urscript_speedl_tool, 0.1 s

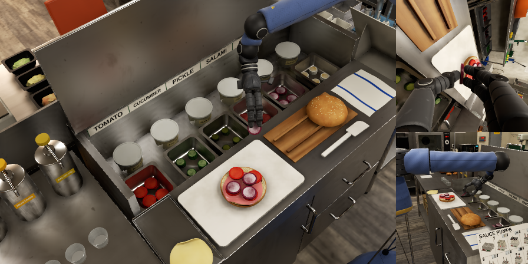R 125 1139 982, 5 64 -76, 3 -77 -64, 4, tips 0 -14 177, 15 13 178, -15 11 178. Base. Camera 1369, -5 77 64, 100 7 0

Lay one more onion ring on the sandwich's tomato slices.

speedl(in_tool([-0.122, 0.118, 0.156, -0.09, 0.12, -0.09]), a=5)
rq_move(255)
set_thumb([0.000, 0.000, 0.000])
set_index([0.000, 0.000, 0.000])
set_middle([0.000, 0.000, 0.000])
set_base([0.000, 0.000, 0.00])
